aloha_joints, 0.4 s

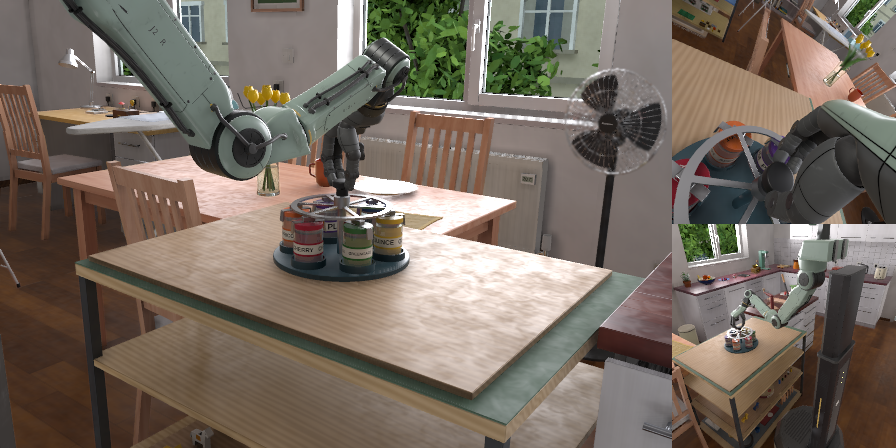R joints 6 31 84 36 -101 -63, 672 59 179, 0 0 -100, 37 93 0, 31, tips 19 31 148, 31 81 149, 8 81 149, -13 49 76. Torso joints 772. Base. Camera -305 -811 457, 71 65 -27, 67 -74 1
[0.107, 0.543, 1.469, 0.628, -1.764, -1.091, 0.27, 0.019, 0.031, 0.148, 0.031, 0.081, 0.149, 0.008, 0.081, 0.149, -0.013, 0.049, 0.076, 0.772, 0.000, 0.000, 0.000]

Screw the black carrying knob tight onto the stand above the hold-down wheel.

[0.033, 0.380, 1.745, 0.322, -1.558, -0.470, 0.14, 0.022, 0.053, 0.142, 0.030, 0.071, 0.147, 0.008, 0.070, 0.146, -0.013, 0.049, 0.072, 0.772, 0.000, 0.000, 0.000]
